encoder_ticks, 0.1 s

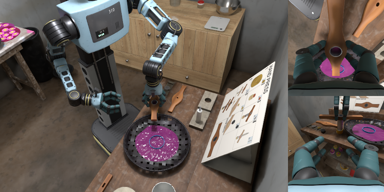R joints -48 -4 15 122 91 -60 -10, 306 -146 882, 66 71 -24, 73 -68 0, 55, tips 19 -36 131, 19 35 131, -19 35 131, -19 -36 131. L joints 62 8 -77 80 62 -94 -69, 454 -20 901, -2 1 -100, 72 69 0, 43, tips 19 29 130, 19 -30 131, -19 -31 131, -19 30 131. Torso joints 757. Base. Camera 1025 -522 1745, -55 42 -72, 67 74 -8
1497,2005,2214,3442,3088,1369,1933,55,19,-36,131,19,35,131,-19,35,131,-19,-36,131,2757,2143,1168,2954,2754,983,1268,43,19,29,130,19,-30,131,-19,-31,131,-19,30,131,757,0,0,2048

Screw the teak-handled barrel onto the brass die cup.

1497,2005,2214,3441,3088,1369,1932,56,19,-36,131,19,36,131,-19,36,131,-19,-36,131,2709,2141,1223,2978,2706,948,1681,28,19,11,125,21,1,120,-17,1,119,-17,-1,120,757,0,0,2048
